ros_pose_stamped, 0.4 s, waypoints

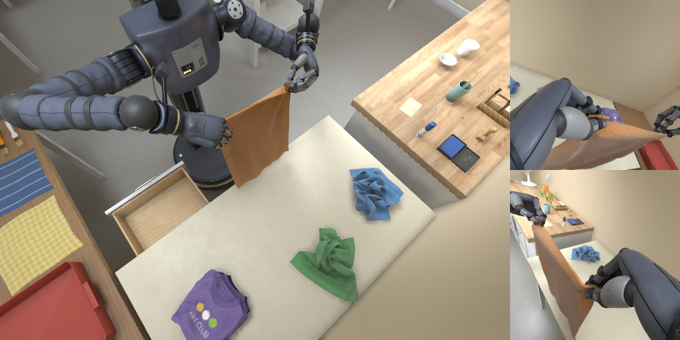R 506 -123 1268, -11 44 -89, 81 57 18, 0, tips 15 40 126, 22 53 127, 3 49 125, -13 47 122, -28 49 109. L 505 128 1266, 9 -96 -26, -100 -9 0, 0, tips 18 -40 125, 22 -52 126, 3 -46 124, -13 -47 121, -27 -49 109. Base. Camera 831 -289 1839, -29 26 -92, 63 77 2
right_pose: {position: {x: 0.5058, y: -0.1234, z: 1.2680}, orientation: {x: -0.432, y: -0.872, z: -0.176, w: 0.150}}
right_gripper: {position: 0.0000}
right_thumb: {thumb_x: 0.0154, thumb_y: 0.0400, thumb_z: 0.1256}
right_index: {index_x: 0.0221, index_y: 0.0535, index_z: 0.1266}
right_middle: {middle_x: 0.0033, middle_y: 0.0494, middle_z: 0.1252}
right_ring: {ring_x: -0.0127, ring_y: 0.0473, ring_z: 0.1217}
right_little: {little_x: -0.0276, little_y: 0.0489, little_z: 0.1094}
left_pose: {position: {x: 0.5052, y: 0.1280, z: 1.2661}, orientation: {x: 0.586, y: -0.534, z: 0.451, w: 0.410}}
left_gripper: {position: 0.0000}
left_thumb: {thumb_x: 0.0182, thumb_y: -0.0399, thumb_z: 0.1250}
left_index: {index_x: 0.0222, index_y: -0.0519, index_z: 0.1262}
left_middle: {middle_x: 0.0026, middle_y: -0.0462, middle_z: 0.1239}
left_ring: {ring_x: -0.0128, ring_y: -0.0469, ring_z: 0.1211}
left_little: {little_x: -0.0271, little_y: -0.0491, little_z: 0.1091}
base: {forward: 0.0000, left: 0.0000, turn_left: 0.000}

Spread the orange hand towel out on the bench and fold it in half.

right_pose: {position: {x: 0.5070, y: -0.1236, z: 1.2676}, orientation: {x: -0.431, y: -0.872, z: -0.176, w: 0.151}}
right_thumb: {thumb_x: 0.0200, thumb_y: 0.0807, thumb_z: 0.1039}
right_index: {index_x: 0.0184, index_y: 0.0282, index_z: 0.1146}
right_middle: {middle_x: 0.0048, middle_y: 0.0398, middle_z: 0.1200}
right_ring: {ring_x: -0.0127, ring_y: 0.0472, ring_z: 0.1217}
right_little: {little_x: -0.0276, little_y: 0.0484, little_z: 0.1094}
left_pose: {position: {x: 0.5066, y: 0.1285, z: 1.2656}, orientation: {x: 0.586, y: -0.533, z: 0.451, w: 0.410}}
left_thumb: {thumb_x: 0.0198, thumb_y: -0.0776, thumb_z: 0.1049}
left_index: {index_x: 0.0182, index_y: -0.0282, index_z: 0.1149}
left_middle: {middle_x: 0.0046, middle_y: -0.0389, middle_z: 0.1198}
left_little: {little_x: -0.0270, little_y: -0.0490, little_z: 0.1091}
